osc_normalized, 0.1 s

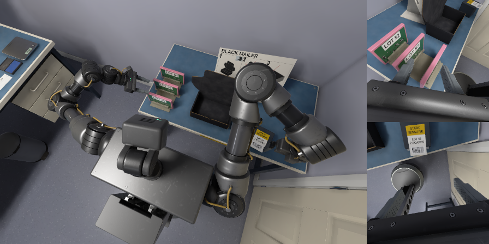R 307 -428 307, 0 0 -100, 0 -100 0, 110. L 448 295 185, 35 -71 -61, -92 -39 -8, 60. Base. Camera 51 -117 1023, 31 15 -94, 39 -92 -2

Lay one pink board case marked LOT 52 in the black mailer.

[0.000, 0.000, 0.000, 0.000, 0.000, 0.000, -1.00, -0.001, -0.030, -0.033, 0.095, 0.040, -0.102, 0.05, 0.000, 0.000, 0.000]
